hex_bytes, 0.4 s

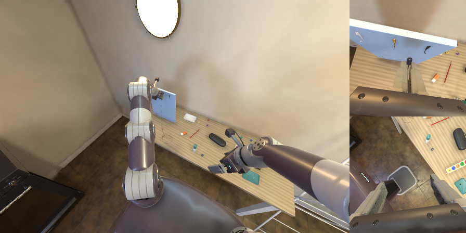R 188 509 199, -26 93 25, 82 7 57, 94. L -107 632 756, 27 83 49, 87 0 -49, 9. Base. Camera 967, 0 75 66, 100 0 0

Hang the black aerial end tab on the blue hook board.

8077FE80380080080000080363E99F7F08157F4FFF800800800
